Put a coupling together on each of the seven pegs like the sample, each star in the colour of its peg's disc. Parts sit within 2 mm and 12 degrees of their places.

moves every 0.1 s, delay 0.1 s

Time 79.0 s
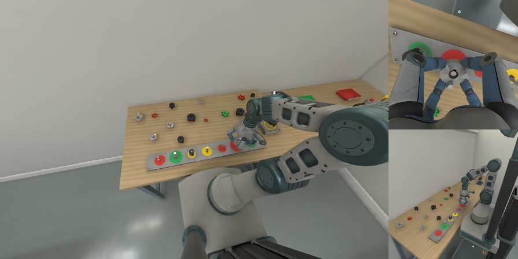C556 R560655335500600500405500530047t500467656i533500656m500533656r467500656e573546280 E488556

R500509500e497503505
R499507500e498501505
R500507499e500500506
R500509500
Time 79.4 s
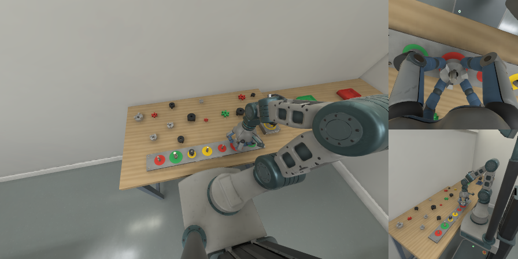C556 R560660335500600500405500530047t500467656i533500656m500533656r467500656e572546283 E488556

R500509500
R500505500
Re498504499
Re498504497
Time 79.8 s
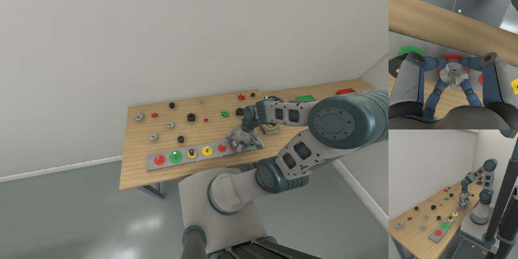C556 R560664335500600500405500530047t500467656i533500656m500533656r467500656e571546286 E488556

R500500500
Rt500510497i483500494m500484494r516500494
Rt500503499i494500498m500495498r506500498
R500499500t500499500i501500500m500501500r499500500
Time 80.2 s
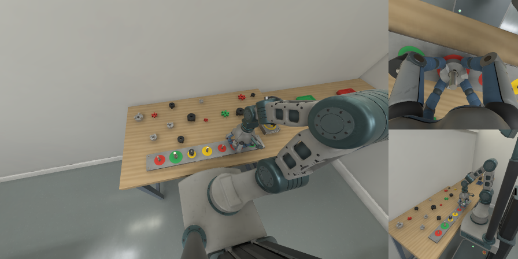C556 R560664335500600500405500530048t500467656i533500656m500533656r467500656e571546286 E488556

Rt500497500i503500500m500503500r497500500
Rt500495500i505500500m500505500r495500500
R500499500t500493500i507500500m500507500r493500500
R500497500m500506501r494500501
R500490500t500497501
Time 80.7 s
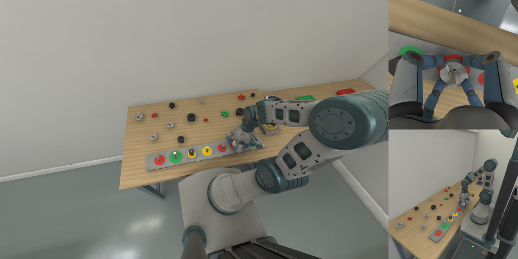C556 R560663335500600500405500530062t500459657i540500657m500540656r460500657e571546286 E488556

R500483501t500505501i495500501m500496501r505500501
R497477505500498500500t500511500i489500500m500489500r511500500
R494476512500495500500t500511500i489500500
R488485522499491500500t500504499i494500498m500493498r507500498
